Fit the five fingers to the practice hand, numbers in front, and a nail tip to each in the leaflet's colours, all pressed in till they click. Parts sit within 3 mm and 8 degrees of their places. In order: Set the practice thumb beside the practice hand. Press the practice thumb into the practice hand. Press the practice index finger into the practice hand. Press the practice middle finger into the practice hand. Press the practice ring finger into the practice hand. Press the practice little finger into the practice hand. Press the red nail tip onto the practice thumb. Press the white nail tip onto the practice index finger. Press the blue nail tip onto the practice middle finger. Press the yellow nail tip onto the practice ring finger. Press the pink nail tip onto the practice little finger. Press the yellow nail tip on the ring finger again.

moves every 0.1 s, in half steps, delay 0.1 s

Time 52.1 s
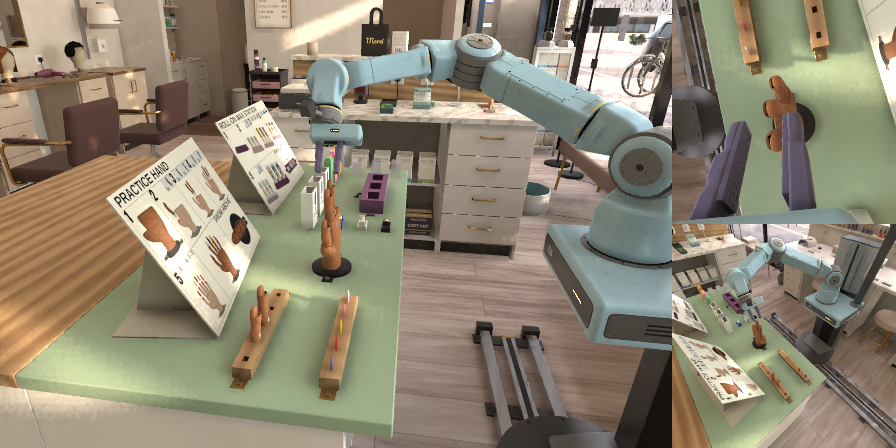C523 R493567472492582443401501515026e578518518

R453518418e446518449
R454532420e448526450
R456544424e448534450
R457550427e453538450
R460556428
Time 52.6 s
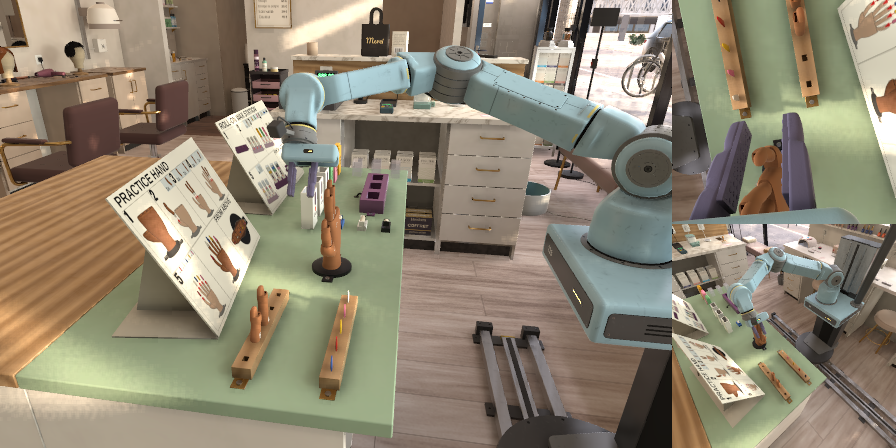C523 R481574450493582443401501515026e564523504

R461558430
R465560433499500503500
R465564435
R470566439501500502500
R476564447
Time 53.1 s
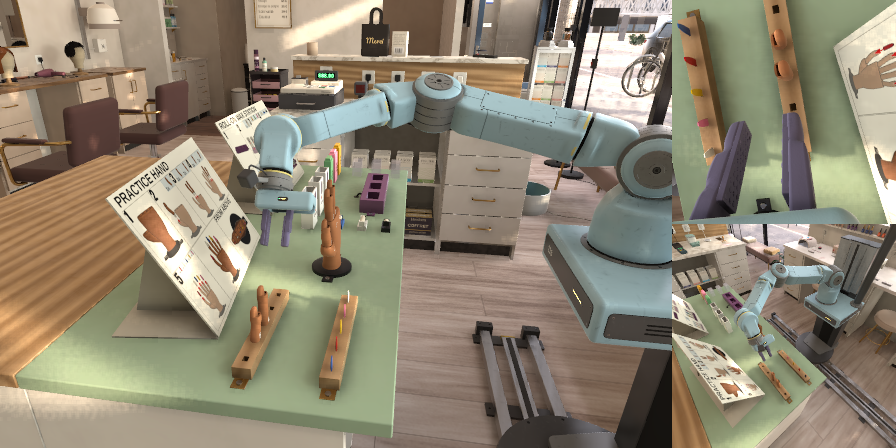C523 R470593430492582443401500514026e550538485

R484552463e481544467
R491538478
R496520488
hold
hold
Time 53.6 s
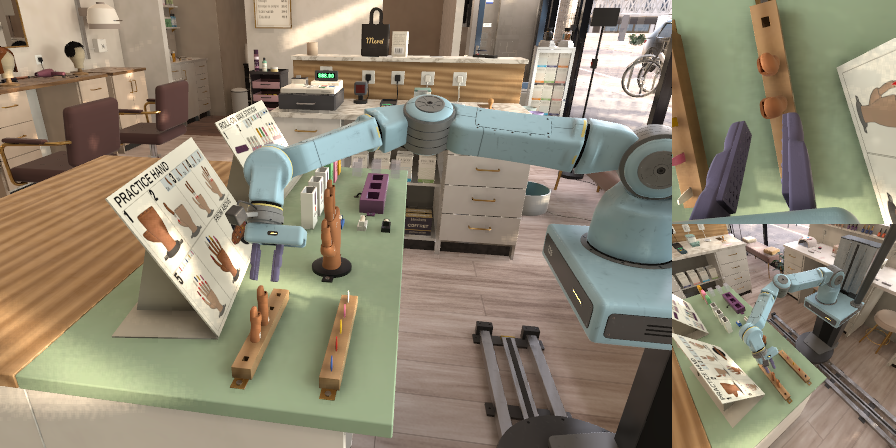C523 R467602424492582443401500515026e547545480

hold
hold
R499514494
R498528487
R497538481
R498538483
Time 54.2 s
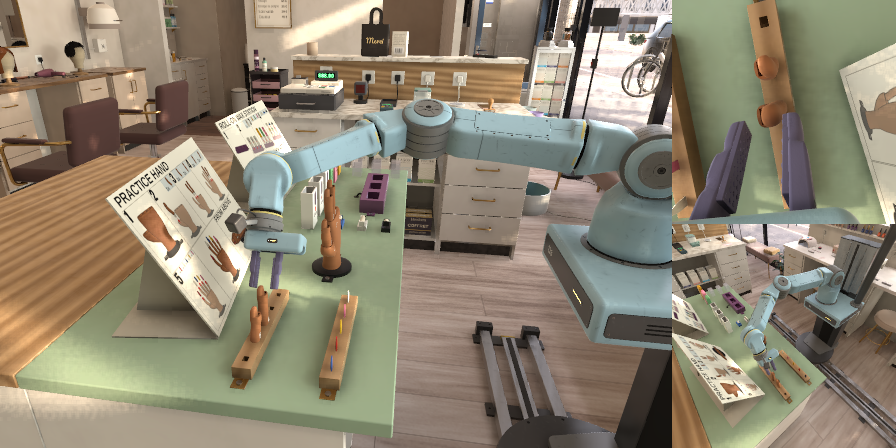C523 R467605422492582443401500515026e547547479

R500530487
R503518492
R504508496
R504504498
hold
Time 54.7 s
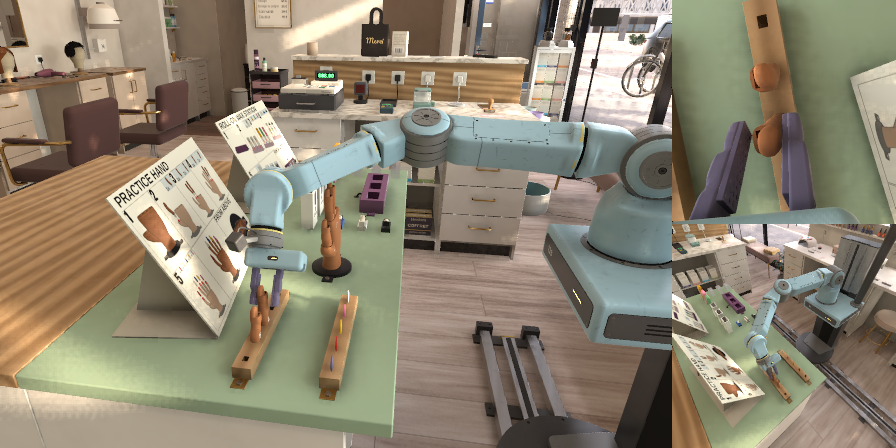C523 R467611419492582443401500515026e546551477

hold
R500500500500500500474
hold
hold
hold
hold
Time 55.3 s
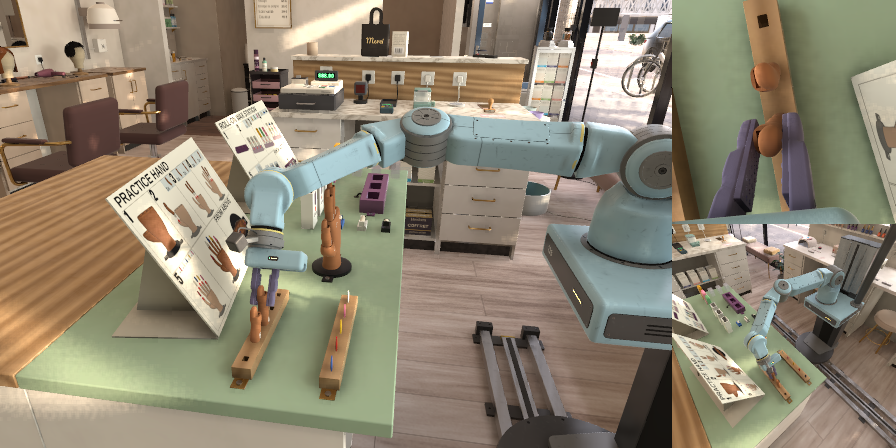C523 R467611419491582443401500515017e546551477

hold
R500492500
R500484500
R500476500
R501468502
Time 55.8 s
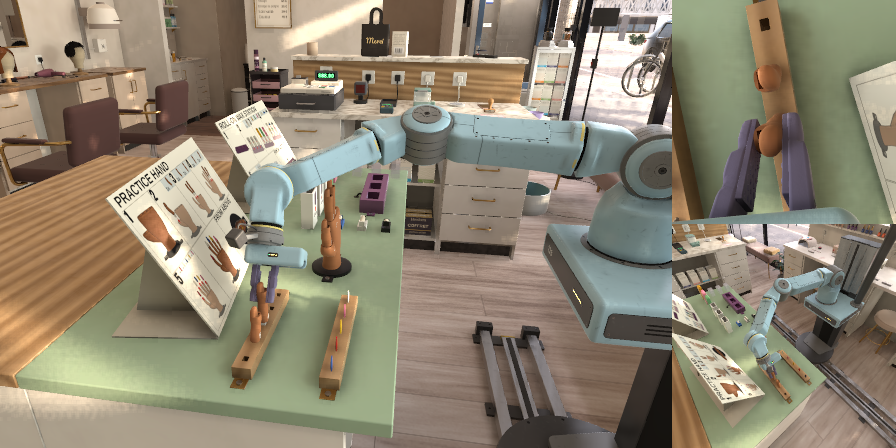C523 R468609419492582443401500515017e546550477

R501450511
R502436526e511466522
R506434553
R510440580
R515444593
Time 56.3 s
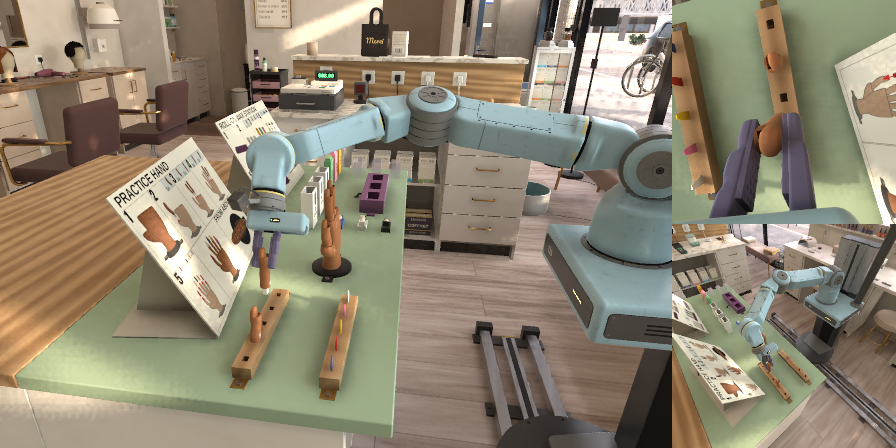C523 R469594428491582444401500515017e548541482

R518446596
R522446594e533470557
R523444591
R525444590
R530444588
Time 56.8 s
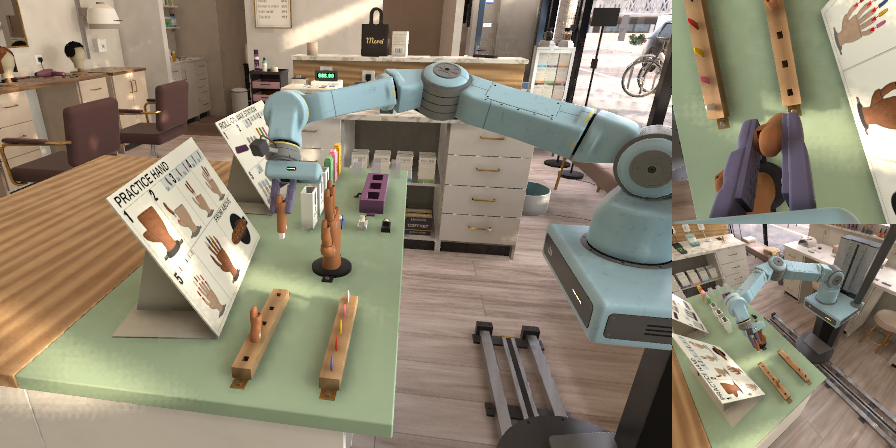C523 R474579453491582443401500515017e557531498

R535444590
R541450587e544472549
R549464585
R558482581
R561516557
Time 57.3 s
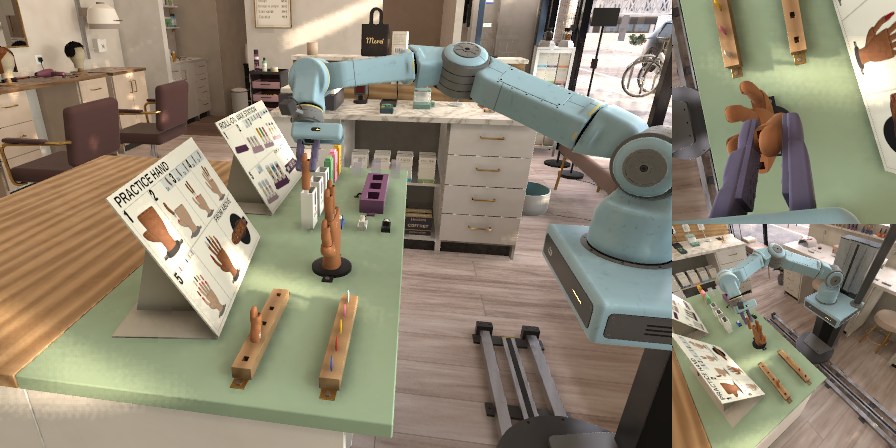C523 R486567477491582444401499515017e570522511

R559546533
R545558514e537520544
R528548502
R512528496
hold
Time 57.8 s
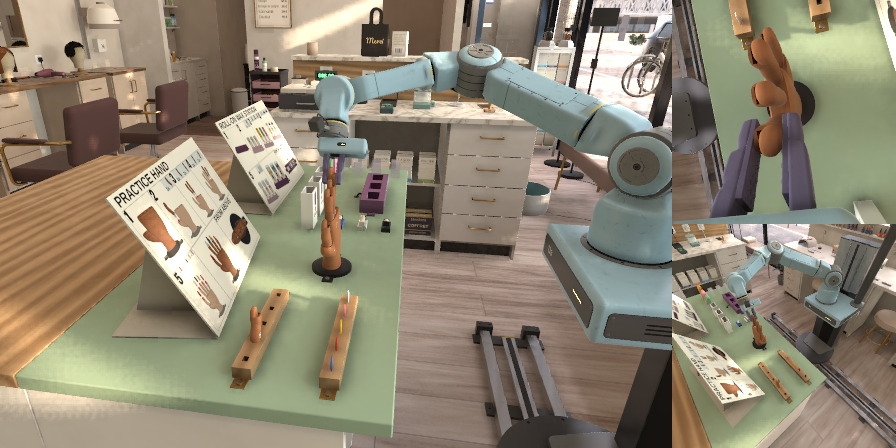C523 R497578483491582443401500515017e582523524

hold
R500500500
hold
R500504500499500498500
R500508500
R498510501
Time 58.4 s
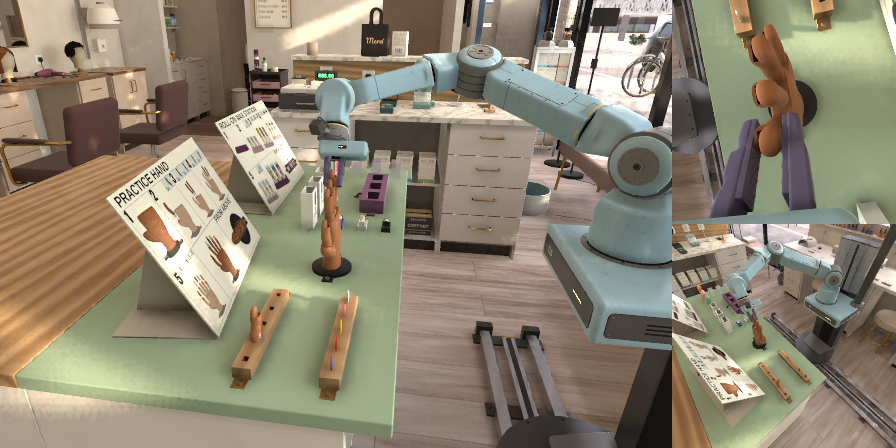C523 R498579483492582443401501515017e581524524

R498508501
R500506500
R504504498
R502508499
R500508500
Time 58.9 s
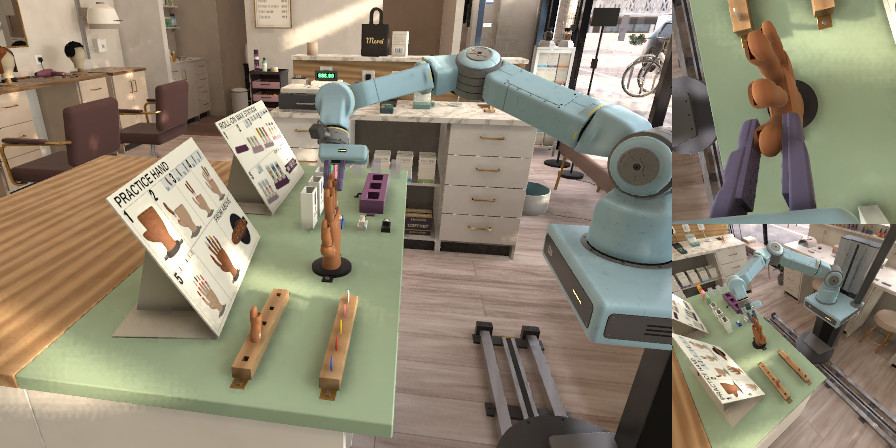C523 R498580483492582443401500515017e581525524

hold
R500502500
hold
hold
R500506500
R500514500
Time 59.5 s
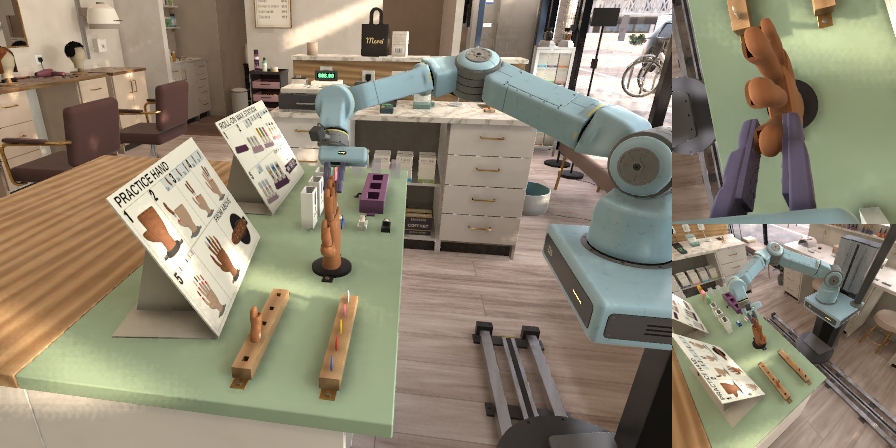C523 R498582483492582443401501515017e581525525

R500518500
R500516500
R500516500
hold
R500506500
R500496500
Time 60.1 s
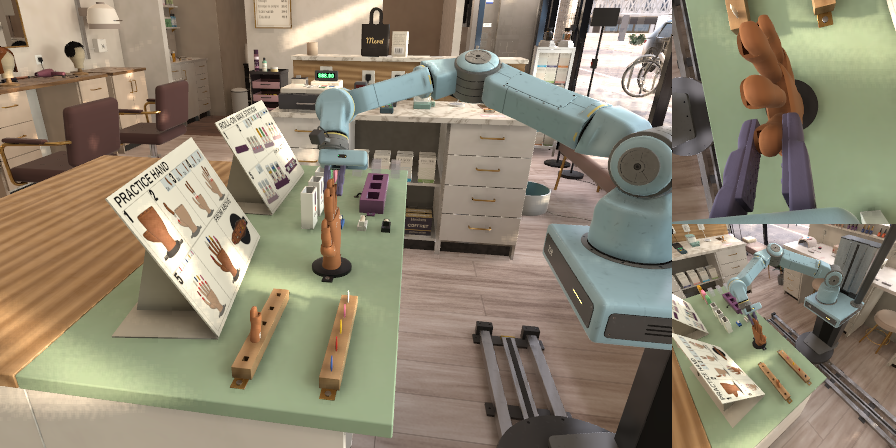C523 R498583483492582443401500515017e581526525

R500494500
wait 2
R500496500
R500498500499500498510
R500498500499500498509
hold
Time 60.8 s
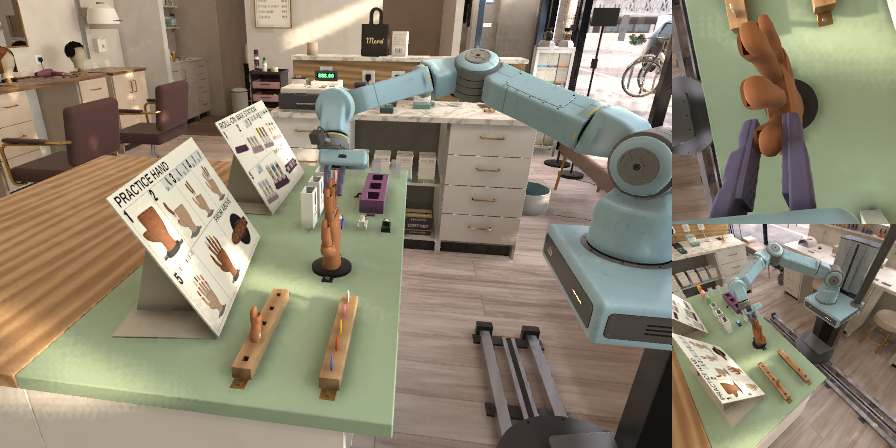C523 R497583483492582443401500515020e581526524

hold
hold
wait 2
R498496501
R496490502
R498480501
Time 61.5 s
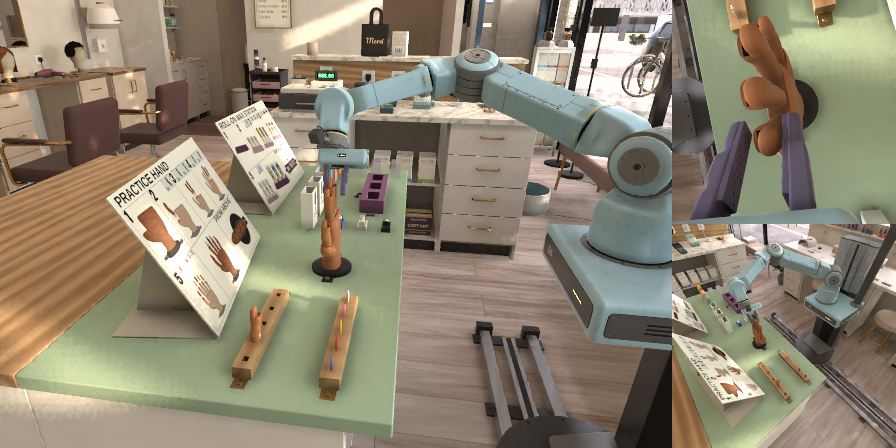C523 R497582483492582443401501515026e581525524

R498472501e502492499
R498462501
R496456497
R493450481
R484450463
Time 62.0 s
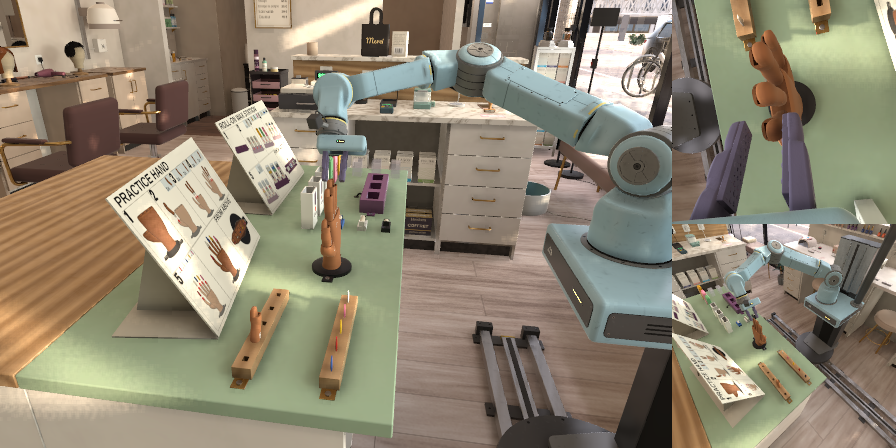C523 R497574483492582443401501515026e581522523

R470468439
R459488418498500501500e456504457
R457512408e450522458
R458526411498500501500
R459536413
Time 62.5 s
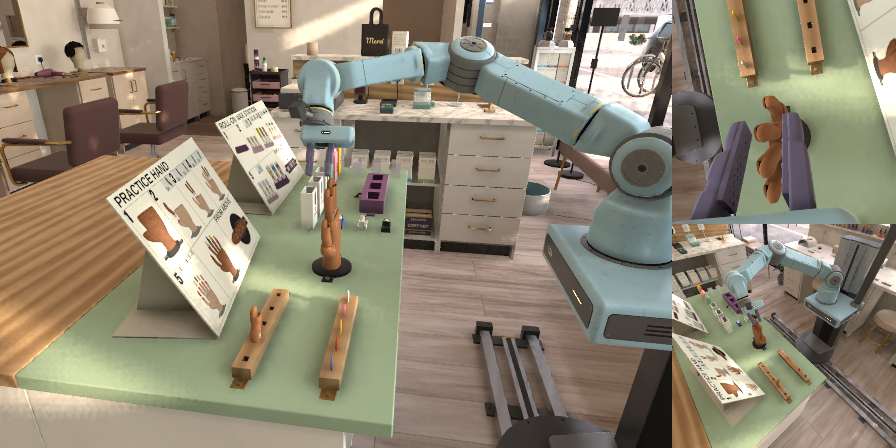C523 R488568465492581442401501515026e572520513

R460544415498500501500
R461550417
R463552420498500501500e458544451
R465556419e460552451
R465558424496500502500e459548444
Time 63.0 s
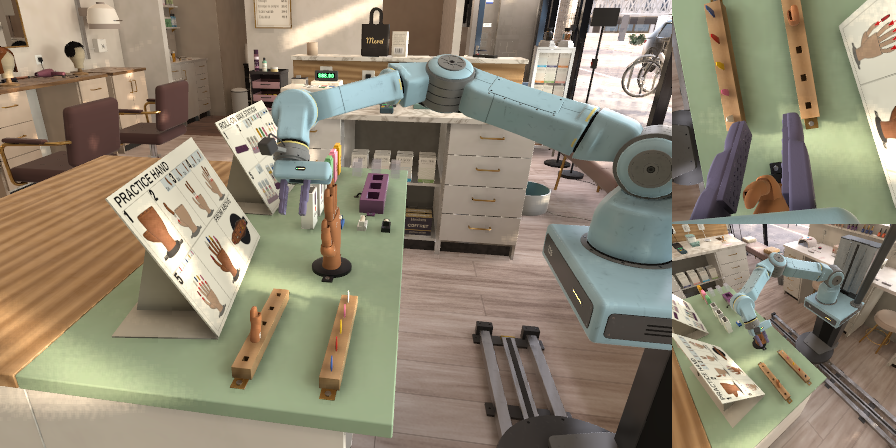C523 R478580442492581441401501514026e558529499

R467560425e461546439
R467564425e464554435
R468566426
R473562437499502503500
R483552453
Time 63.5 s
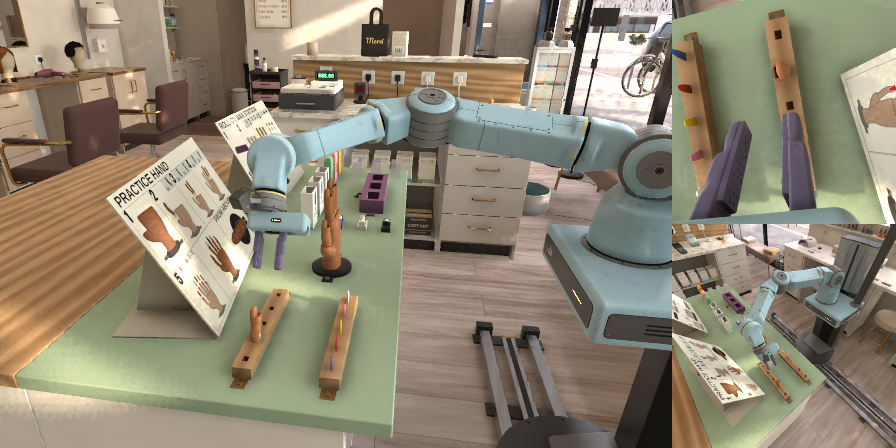C523 R468597421492579440401501514026e548543481

R493538472
R498520487500500500500
R498506496
hold
hold
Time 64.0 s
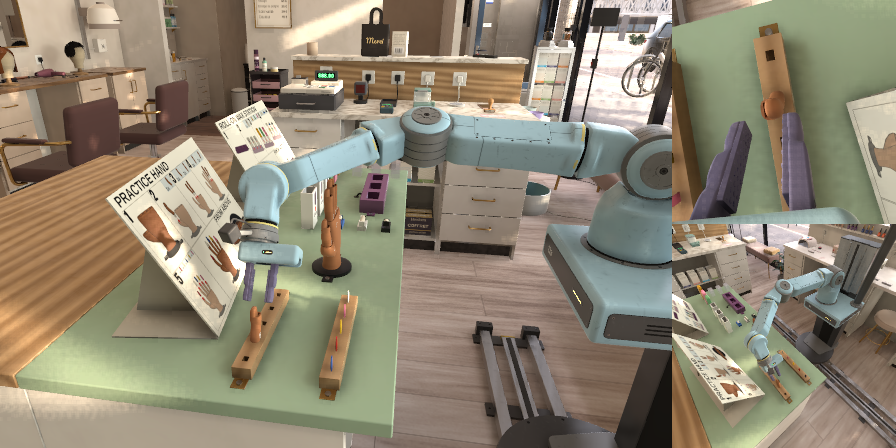C523 R466606414491579440401500515026e545550474

R499514494
R498530487
R497538481
R499538480
R500528487
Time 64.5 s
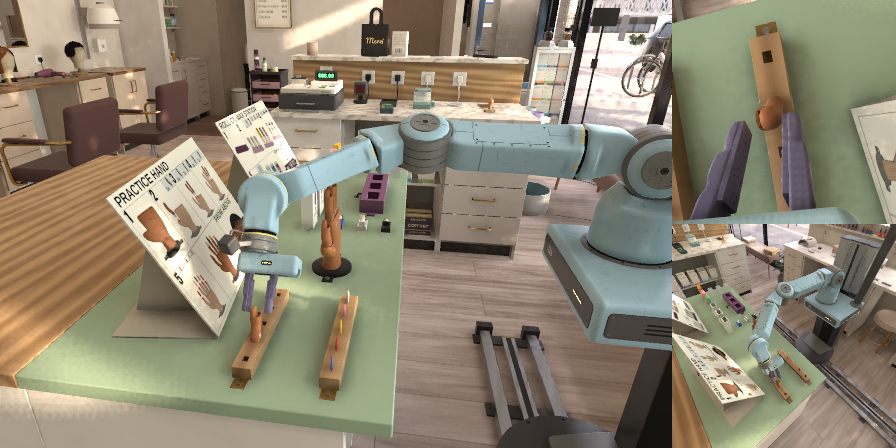C523 R465611412491579440401500515026e544553471

R502520490
R502508495
R504502498
R503500501
hold
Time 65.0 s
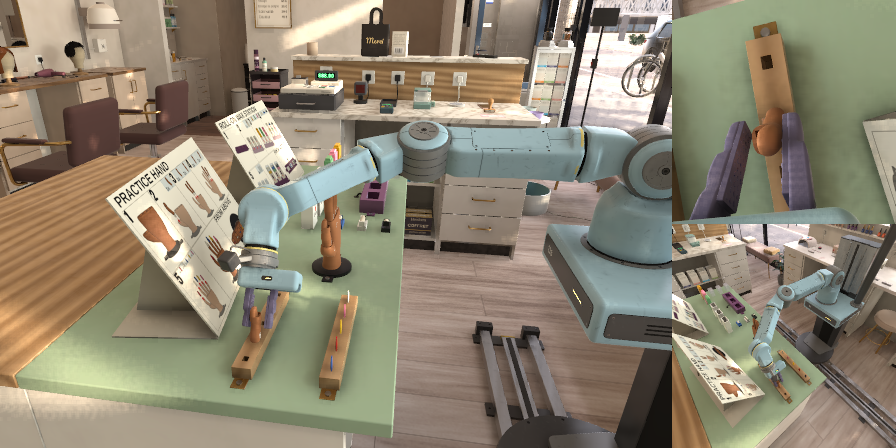C523 R466616409491579440401500515026e544556470

hold
R500500500500500500474
hold
hold
hold
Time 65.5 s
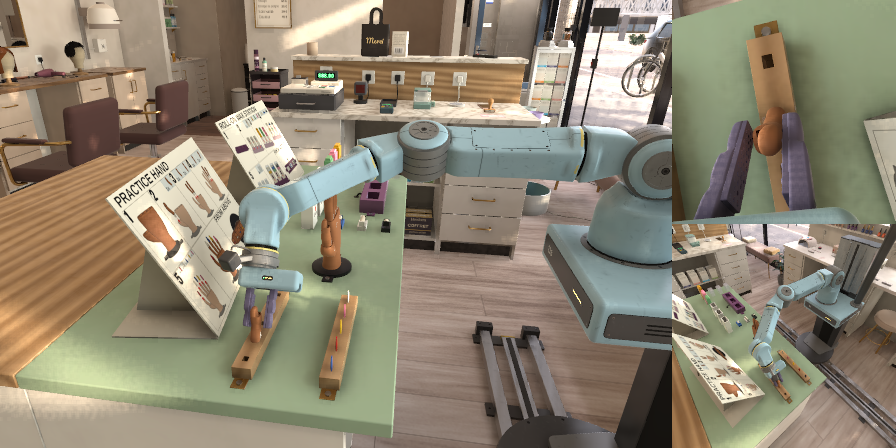C523 R466616409491579440401500515017e544556470

hold
hold
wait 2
R500492500
R500484500
R500476500
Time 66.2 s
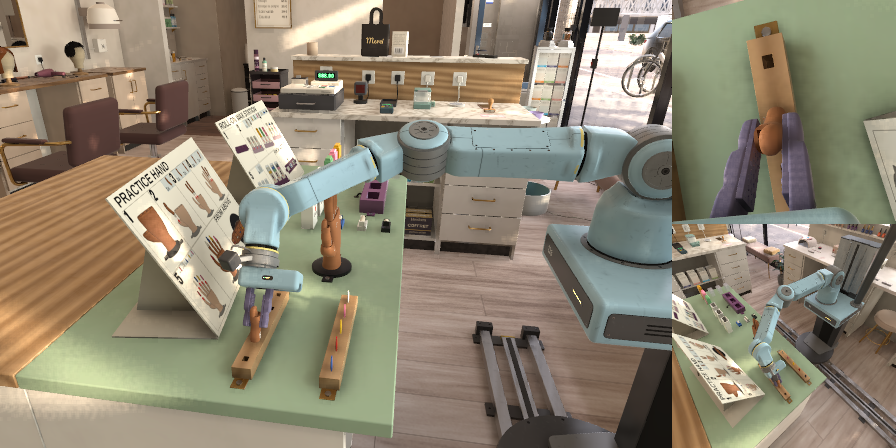C523 R466614409491579440401500515016e544555470

R501468502
R504450513e507472523
R508436530
R513432554
R518436569
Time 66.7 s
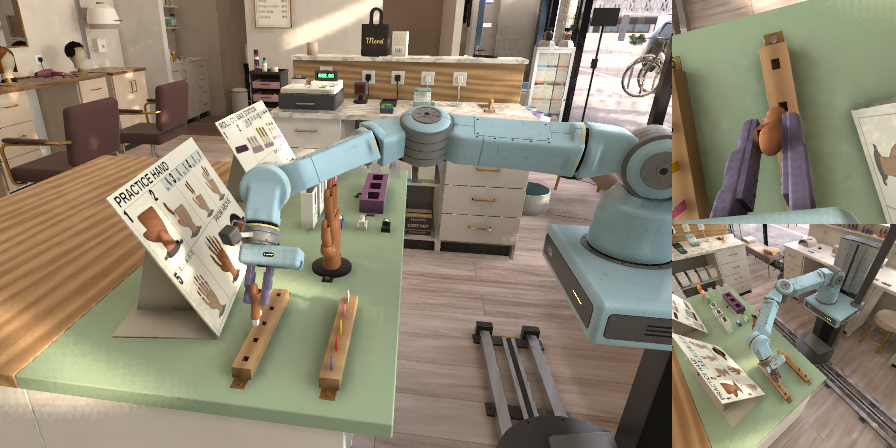C523 R467603412491579440401500515016e545548475

R518440582
R519448584
R519452589e530470561
R520456590e531476558
R518458591e533474553
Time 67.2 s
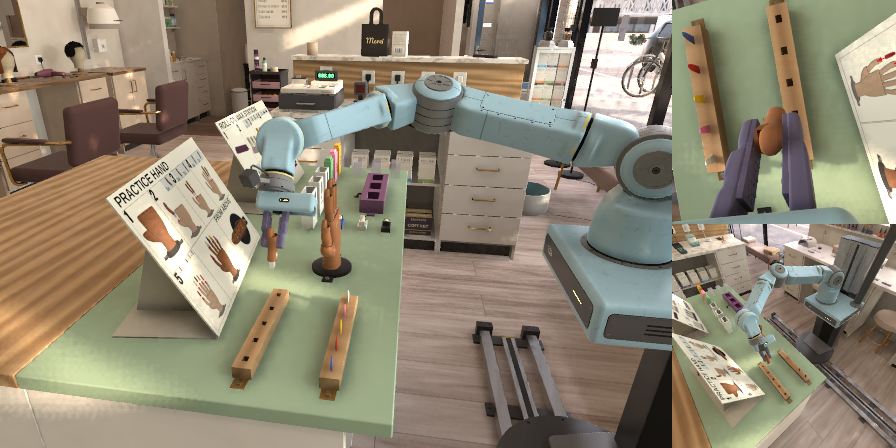C523 R473587437491579440401500515016e555535495

R520462590e533476548
R522466594e536480549
R523468596e534482546
R525470592e535484543
R528474593
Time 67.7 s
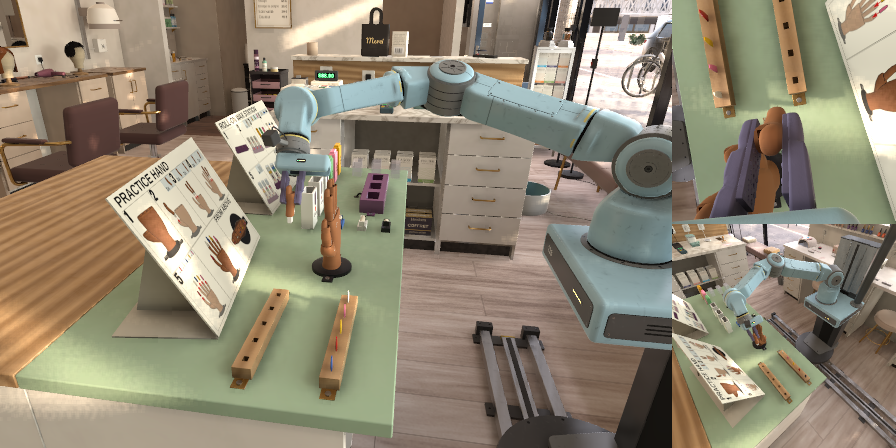C523 R478578460491579440401500515016e563530506

R534478595
R540484594
R546494584e546494549
R554506574
R553526545
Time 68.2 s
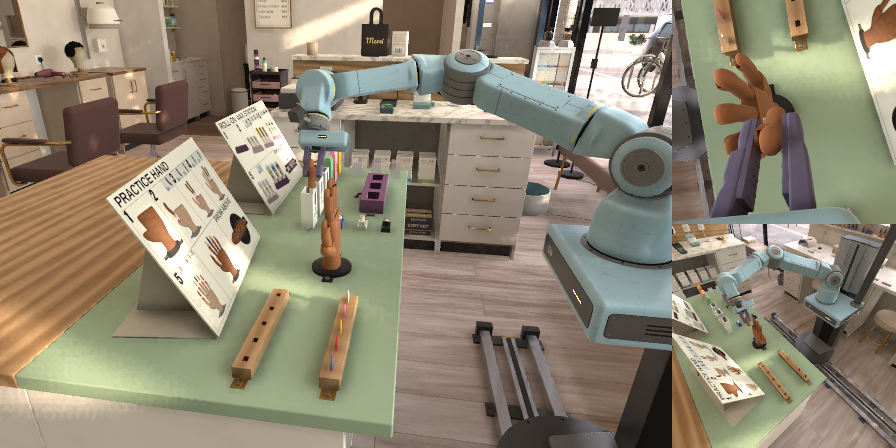C523 R488572485491579440401500515016e574526519

R546540517
R532544502
R515534499
R505518497
hold
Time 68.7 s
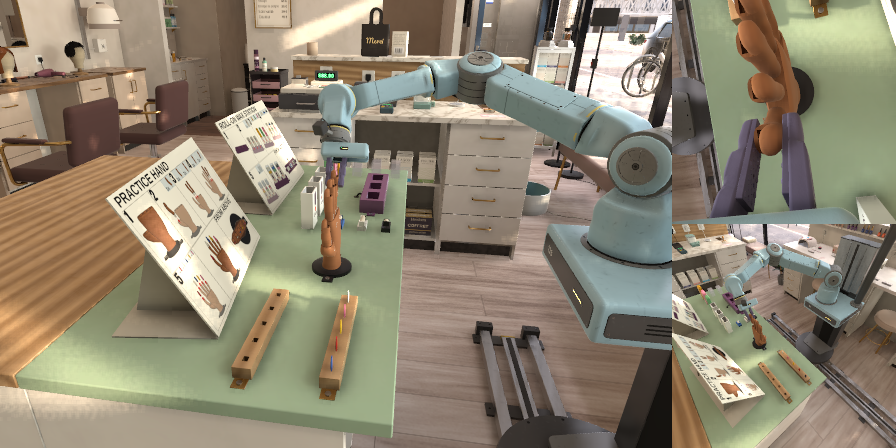C523 R499581491491579440401500515016e584528527

hold
hold
R498504501
R498508501502500499500
R498510501
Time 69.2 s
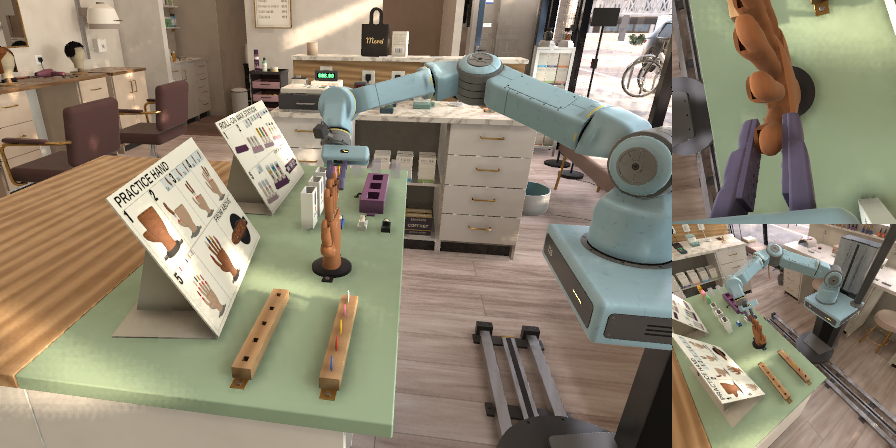C523 R499583491491580440401500515016e583528527

R500508500
R502506499
R504506498
R502508499
R498508501
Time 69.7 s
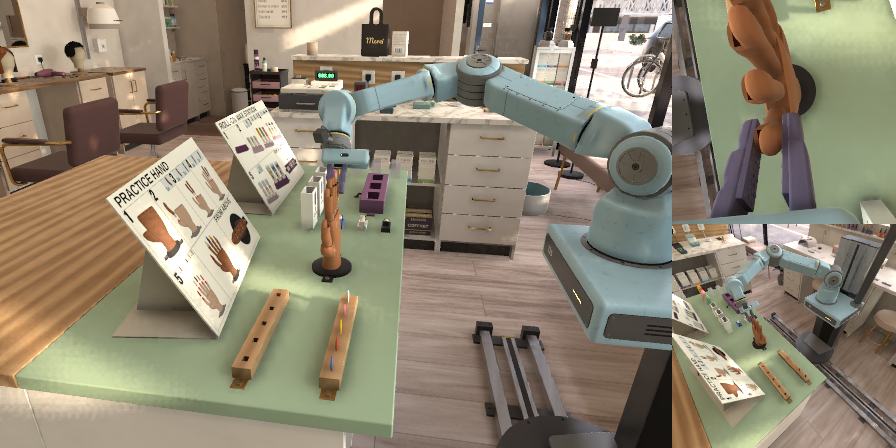C523 R499585491491580440401500515016e583529527

hold
hold
hold
R500508500e502510504
R500514500e501518506
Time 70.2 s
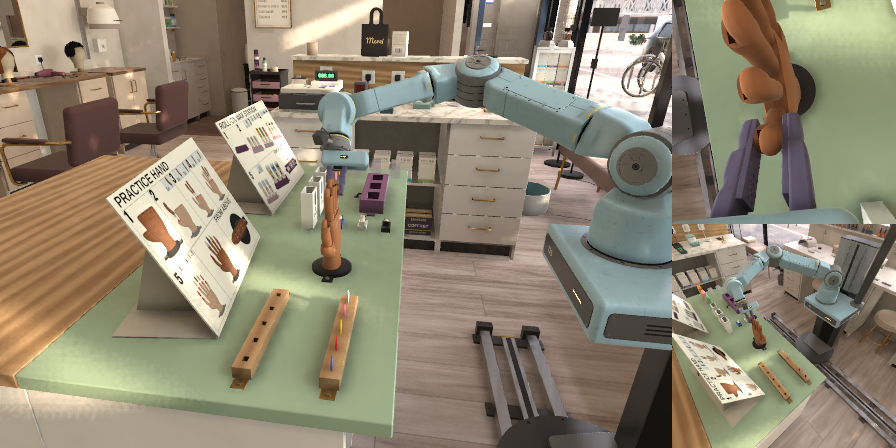C523 R499586491491580440401500515016e583529527

R500518500e500514504
R500516500
R500518500
R500516500
R500506500
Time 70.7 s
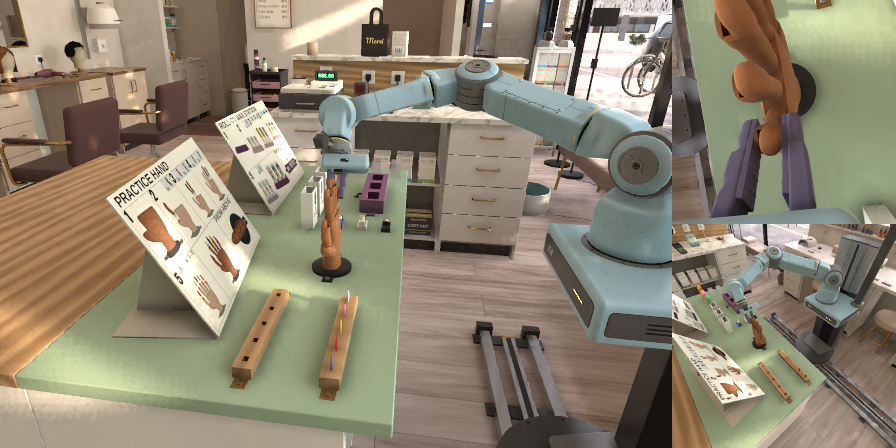C523 R499587491491579440401500515016e583532528

R500496500
R500494500
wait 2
R498496501
R498498501500500500510
R498500501
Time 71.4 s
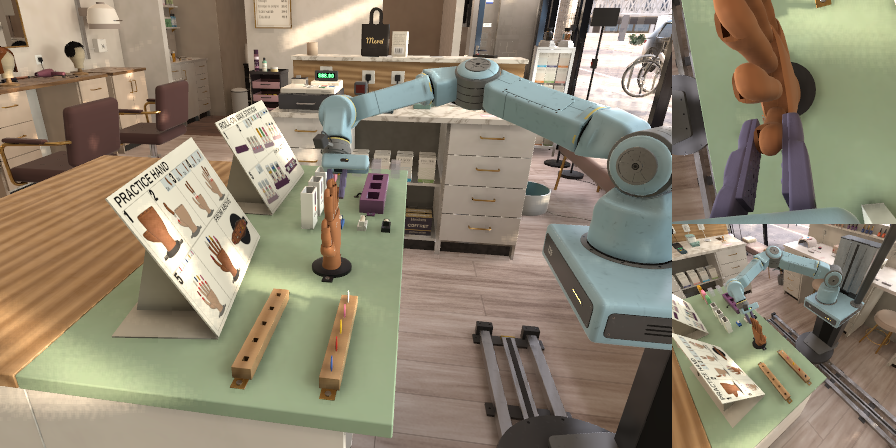C523 R499587491491580441401500515016e583531528

hold
hold
hold
hold
R498496501
R496488500
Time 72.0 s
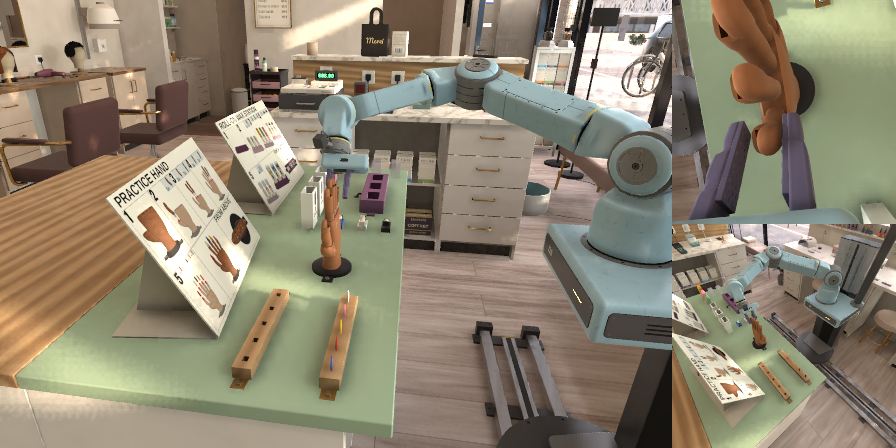C523 R498587491491580441401500515026e583531528

R496478500
R498470501
R500464500
R501458497
R500448482e502472490
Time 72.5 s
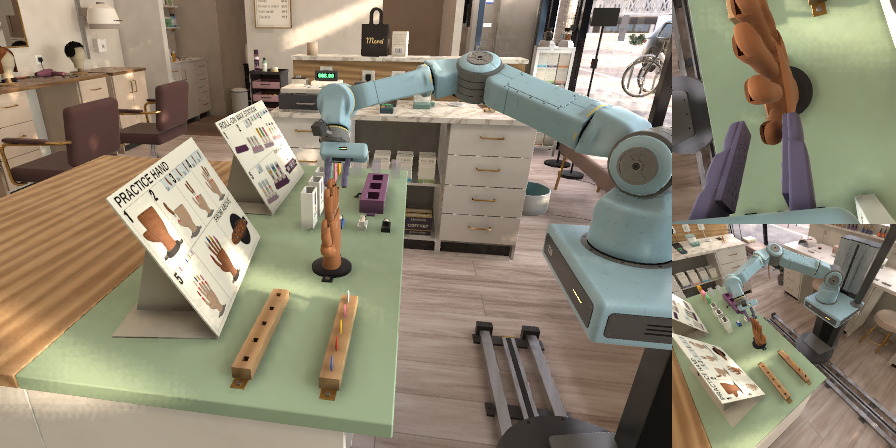C523 R498580491491580441401500515026e583527527

R500442460502500499500e499464485
R503456429508500498500e495456476
R503474407513500498500e488452466
R505492397516500497500e481456458
R505502397519500497488e473460451
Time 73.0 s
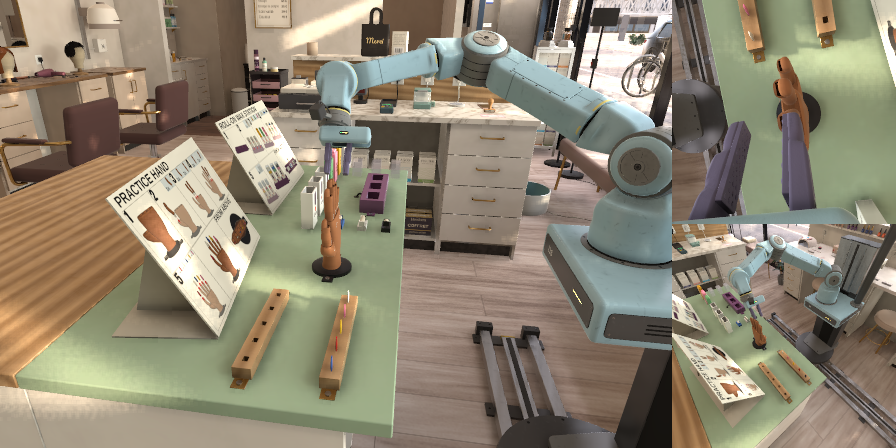C523 R499569474492584447401500515026e582516521

R504512400519500497500e469466446
R505518397519498497500e464466435
R504524400521498497500e461472430
R504530400523500497500e457478423
R505538402521500498500
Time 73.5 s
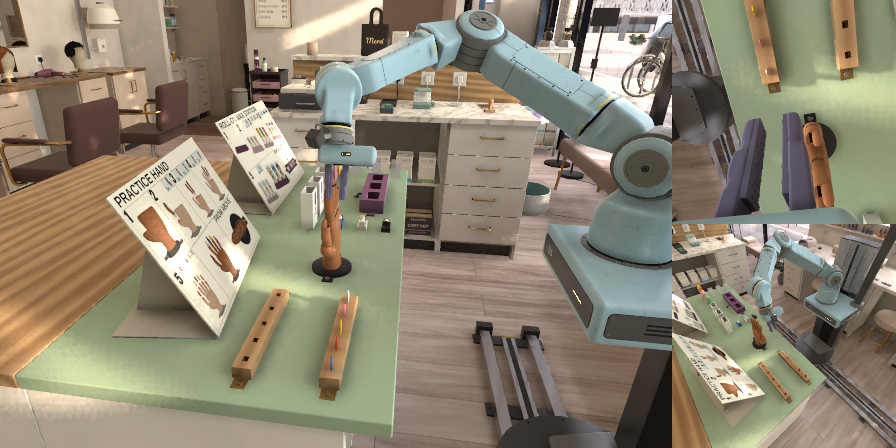C523 R500575443495594466401500514014e570506500

R505540406521500497500
R504546409521500497500
R503552407519500497500e454510411
R504558413517500498500e456522415
R504564418517500498500e458528414
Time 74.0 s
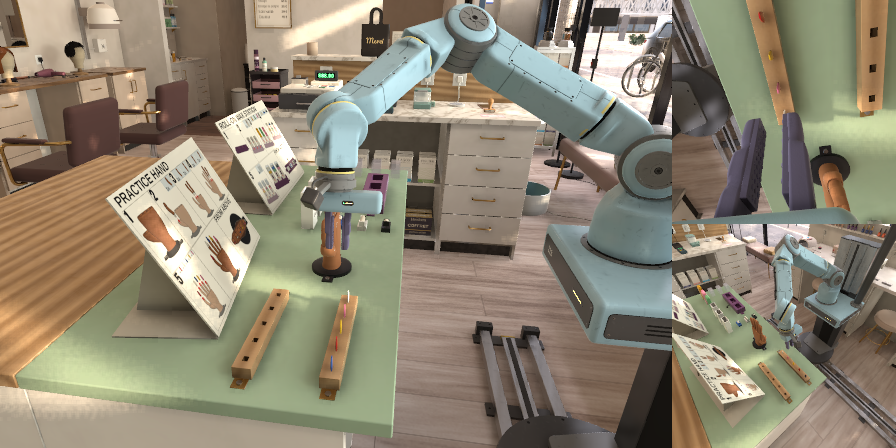C523 R501587420498598482401500514014e561505481

R504570427514500497500e462536423
R503572438509500500500e467540434
R501564457504500500500e476540456
R501546475
R500524491
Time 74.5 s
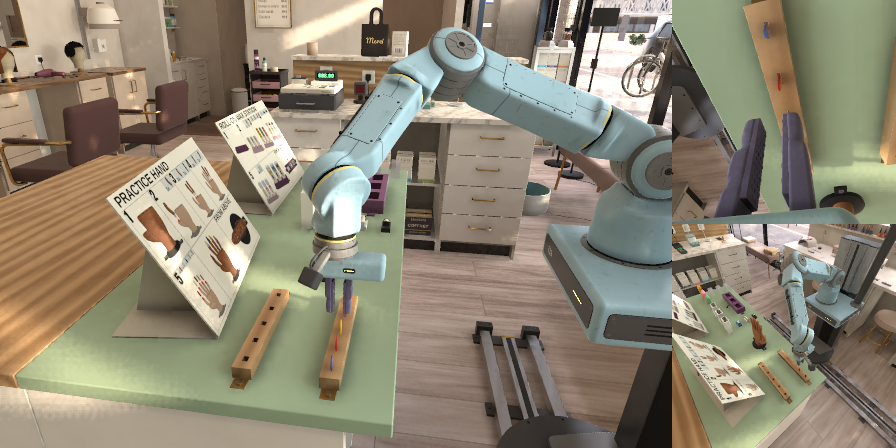C523 R501606403499600491401500515014e550517461

R501508497
hold
hold
R500516500
R501532497
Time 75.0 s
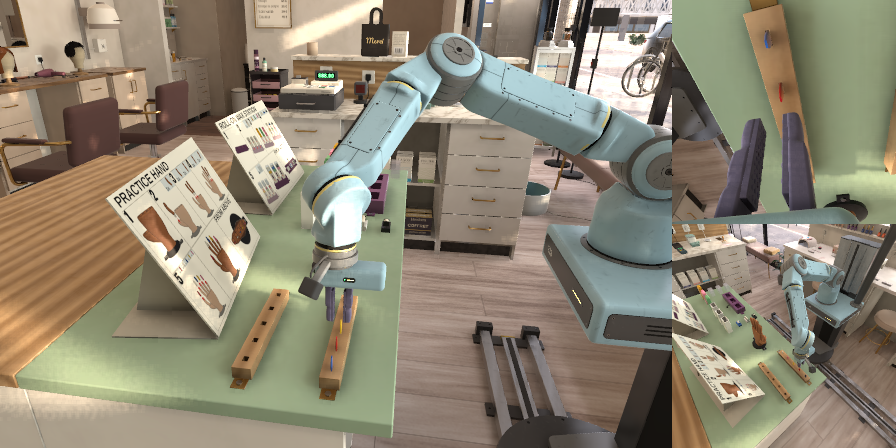C523 R502607402499600491401500515014e550517461

R500544496
R501544497
R502534499
R504522498
R504508498
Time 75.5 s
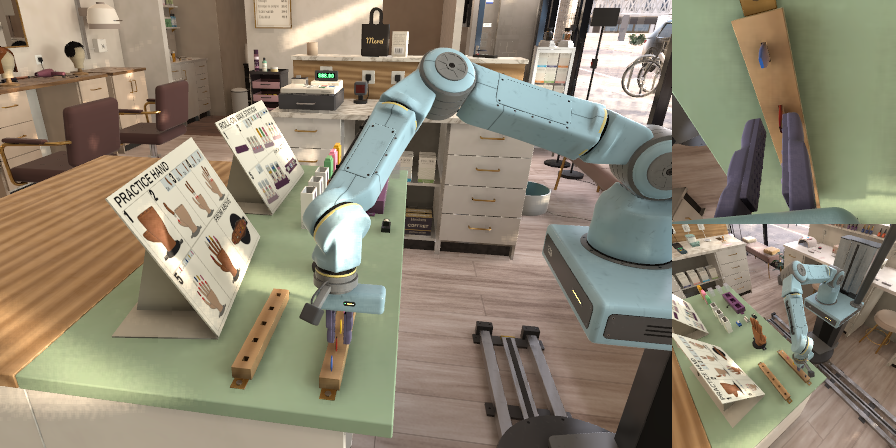C523 R502618402499600491401500515014e547523459

R504502498
hold
hold
R500500500500500500486
hold
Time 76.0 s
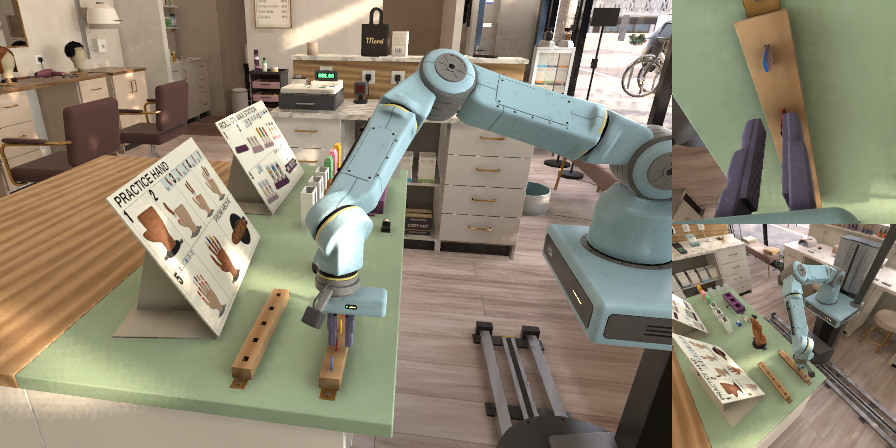C523 R502618402499600491401500515014e547524459

hold
hold
hold
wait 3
R500494500
R500488500e500498504
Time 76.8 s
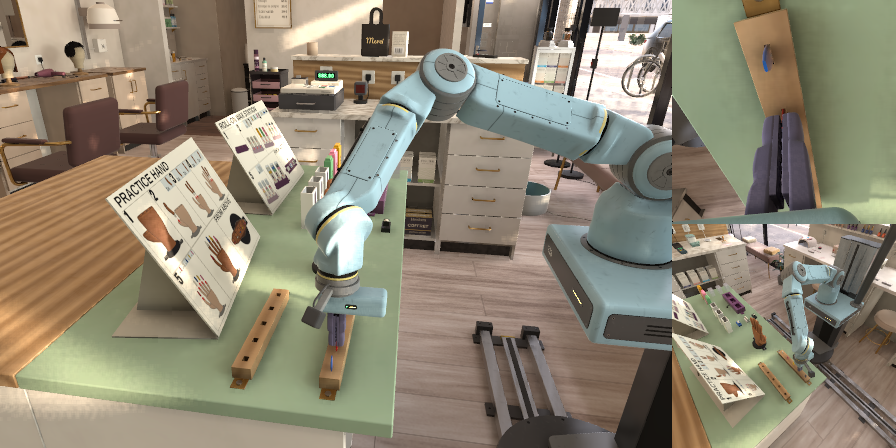C523 R502618402499600491401500515001e547524459

R501480502
R502472504
R499452512
R496436524
R495426545e525452537
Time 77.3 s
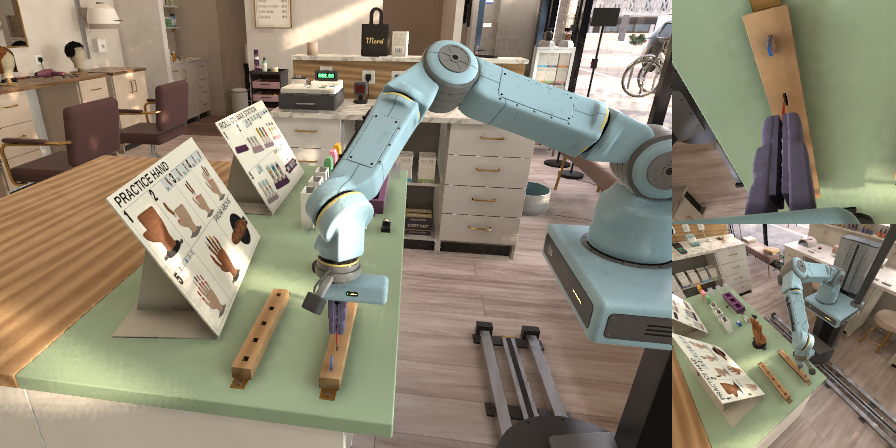C523 R502611403499600491401500515001e549519461

R496426560e528456548
R493430572e531458554
R492434578e532460551
R492440582e534464550
R494446583e533470548
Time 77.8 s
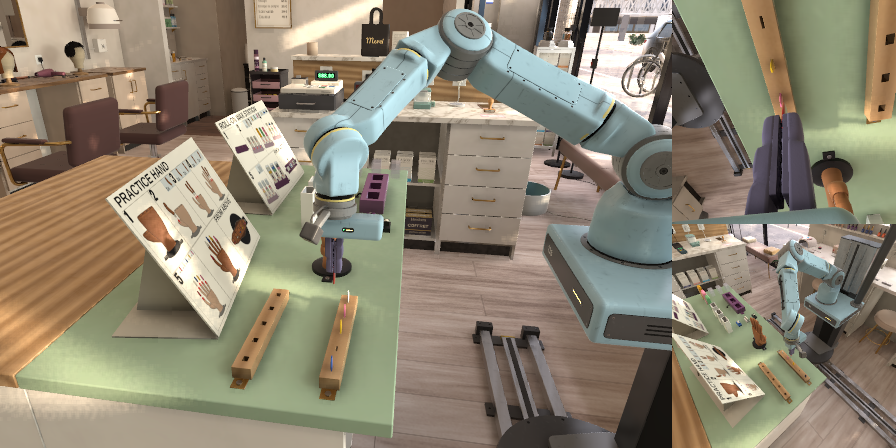C523 R501591419499600491401500515001e557507473

R492452587e533474548
R491460589e529482546
R490470597e528488548
R492482597e525496546
R491504591e519506544
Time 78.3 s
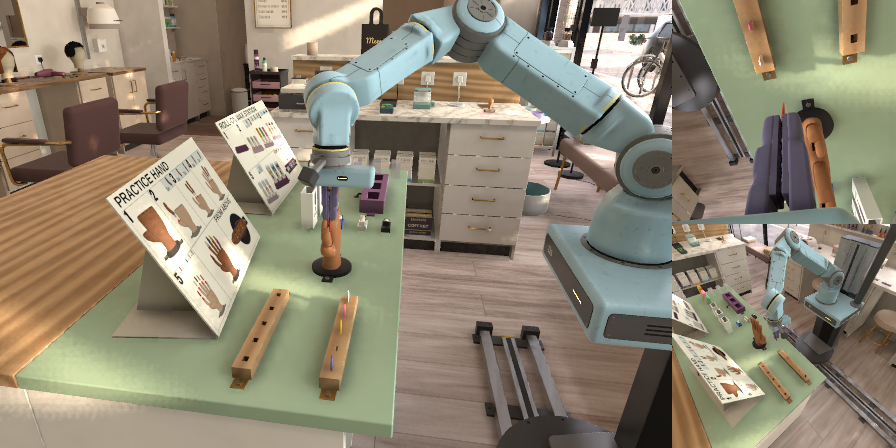C523 R499579444499600491401500515001e566501487

R492524580e511518539
R496534551
R498530523
R500516504
R500506500
